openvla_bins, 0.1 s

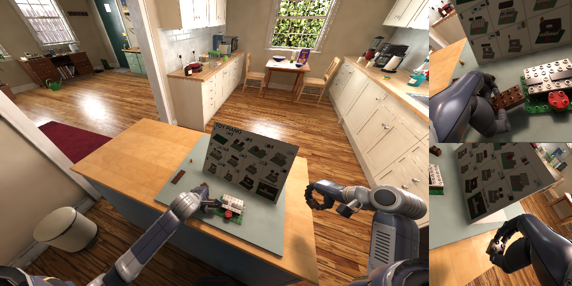R 387 229 558, 0 75 66, -31 -63 71, 25, tips 17 25 124, 24 65 126, 6 65 125, -10 43 56, -22 42 51. L -34 278 659, 19 75 64, -7 65 -75, 16, tips 17 -25 106, 18 -67 108, 6 -44 65, -10 -42 58, -21 -41 52. Base. Camera 1555, 0 -75 -66

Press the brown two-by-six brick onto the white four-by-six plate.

128 128 128 128 128 128 27 127 128 127 128 128 128 128 128 128 128 128 128 128 128 128 135 123 128 128 133 133 1 128 128 128 128 128 128 128 128 128 128 128 128 128 128 128 128 128 128
